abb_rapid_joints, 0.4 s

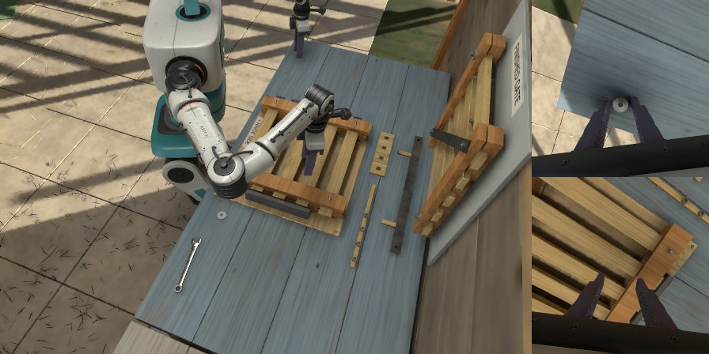R joints 86 70 -78 115 94 -99 45, 392 -332 127, -2 0 -100, 0 -100 0, 58. L joints 75 68 -84 100 83 -83 38, 440 382 12, 0 0 -100, 10 -99 0, 40. Torso joints 360. Base. Camera 234 -1024 1023, 3 58 -81, 100 -4 0
T_ROB_R: MoveAbsJ [86.3,70.3,-77.8,114.9,93.6,-99.2,44.8], vmax, fine, tool0;
T_ROB_R: g_MoveTo 58.0;
T_ROB_L: MoveAbsJ [74.8,68.5,-84.3,100.3,83.1,-82.8,37.8], vmax, fine, tool0;
T_ROB_L: g_MoveTo 40.0;
Set_torso [359.6];
Set_base [0.0,0.0,0.0];

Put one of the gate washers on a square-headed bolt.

T_ROB_R: MoveAbsJ [86.3,70.3,-77.8,114.9,93.6,-99.3,44.8], vmax, fine, tool0;
T_ROB_L: MoveAbsJ [74.7,68.4,-84.4,100.1,83.1,-82.8,37.8], vmax, fine, tool0;
T_ROB_L: g_MoveTo 16.0;
Set_base [0.1,-0.1,0.0];
